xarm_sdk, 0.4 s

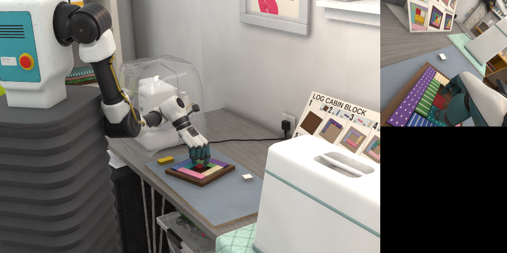R 353 -377 49, 0 0 -100, -44 -90 0, 22, tips 15 21 124, 15 72 125, 6 45 63, -11 43 56, -22 41 51. Base. Camera -1312 -894 841, 89 29 -35, 29 -95 -5
arm.set_servo_cartesian([353.1, -376.7, 49.3, -179.7, 0.1, -26.1])
arm.set_gripper_position(196)
arm.move_thumb(15.4, 21.0, 124.0)
arm.move_index(14.6, 71.6, 125.2)
arm.move_middle(6.4, 44.7, 62.9)
arm.move_ring(-10.6, 42.5, 56.0)
arm.move_little(-22.0, 41.5, 51.1)
base.move(0.0, 0.0, 0.0)

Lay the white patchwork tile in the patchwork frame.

arm.set_servo_cartesian([347.3, -412.8, 69.0, -180.3, 0.0, -14.2])
arm.set_gripper_position(202)
arm.move_thumb(15.5, 20.3, 124.1)
arm.move_index(14.6, 71.8, 125.4)
arm.move_middle(6.4, 42.7, 70.1)
arm.move_ring(-10.5, 41.5, 59.2)
arm.move_little(-21.0, 39.5, 56.2)
